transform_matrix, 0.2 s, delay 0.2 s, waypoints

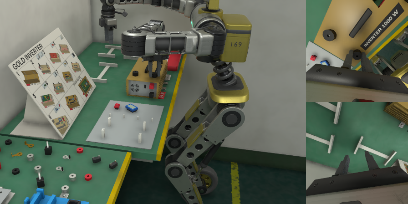R 511 -251 139, 0 1 -100, -49 87 0, 47. L 264 46 93, 0 0 -100, -95 -31 0, 24. Base. Camera 226 1440 710, 2 -88 -48, -100 -4 3
right matrix: -0.874 -0.485 0.002 0.511 -0.485 0.874 0.005 -0.251 -0.004 0.004 -1.000 0.139; gripper: 0.047
left matrix: 0.314 -0.950 0.002 0.264 -0.950 -0.314 0.003 0.046 -0.002 -0.003 -1.000 0.093; gripper: 0.024
base: 0.000 0.000 0.000

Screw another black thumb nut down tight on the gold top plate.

right matrix: -0.875 -0.485 0.001 0.511 -0.485 0.875 0.005 -0.252 -0.003 0.004 -1.000 0.137
left matrix: -0.076 -0.997 0.002 0.264 -0.997 0.076 0.002 0.046 -0.002 -0.002 -1.000 0.091; gripper: 0.044
base: 0.001 0.000 0.000
